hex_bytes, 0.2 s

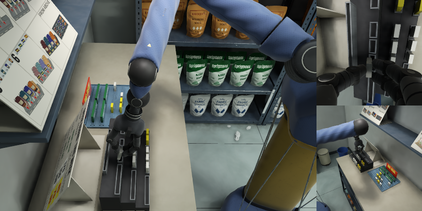R -102 853 627, -25 96 -10, 97 25 -1, 8, tips 0 -16 176, 15 14 178, -15 14 178. Base. Camera 1037, 3 70 71, 100 -5 0

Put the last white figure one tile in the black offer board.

80C82A8578127F381FFFF800800800800800800800800800800800800
